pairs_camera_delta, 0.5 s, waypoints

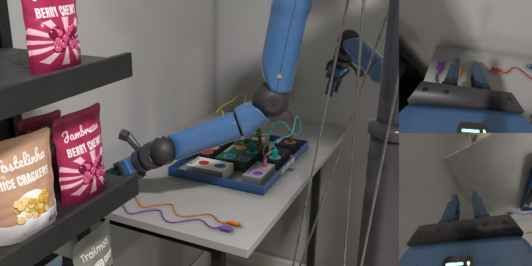R 510 -164 1963, -10 75 66, -66 45 -61, 32. L -265 121 1517, -75 33 57, 51 -27 82, 30. Base. Camera 1468, -1 -95 -33

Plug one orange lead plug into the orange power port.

R: position x=+0 y=-1 z=+0 | L: position x=-3 y=+8 z=-6 rotation rx=+0.7 ry=-1.5 rz=-1.5 | base forward=+0 left=+0 turn_left=+0.0
